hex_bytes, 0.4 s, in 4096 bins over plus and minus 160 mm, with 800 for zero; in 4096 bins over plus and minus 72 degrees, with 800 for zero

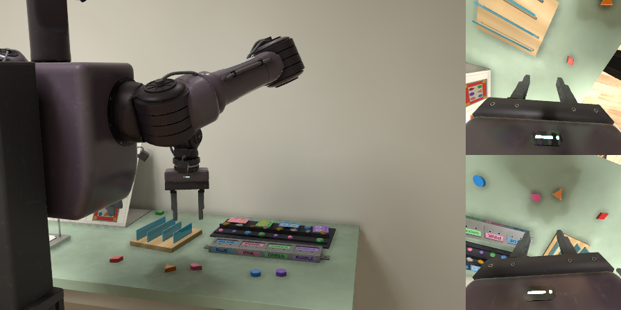R -121 377 1212, 0 100 0, -100 0 -8, 55. L -328 376 1284, 0 100 0, -7 0 -100, 55. Base. Camera 497, 0 18 98, 100 1 0

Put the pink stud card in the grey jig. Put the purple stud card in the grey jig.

8098127F880080080080E7EF80C7FA80080080080E85C7E47E9
